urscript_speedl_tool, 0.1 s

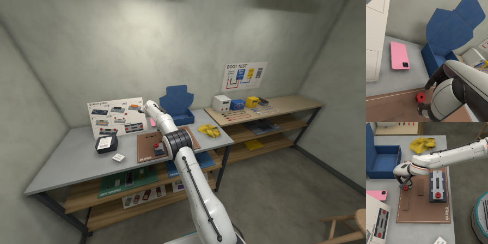R -176 622 837, 0 100 -1, 39 1 92, 25, tips 21 33 177, 22 99 178, 9 62 105, -14 57 94, -30 56 85. Camera 677, 0 55 83, 100 0 0

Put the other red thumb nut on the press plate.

speedl(in_tool([0.010, -0.003, 0.061, 0.00, 0.00, 0.00]), a=5)
rq_move(207)
set_thumb([0.000, 0.000, 0.000])
set_index([0.000, 0.000, 0.000])
set_middle([0.000, 0.000, 0.000])
set_ring([0.000, 0.000, 0.000])
set_little([0.000, 0.000, 0.000])
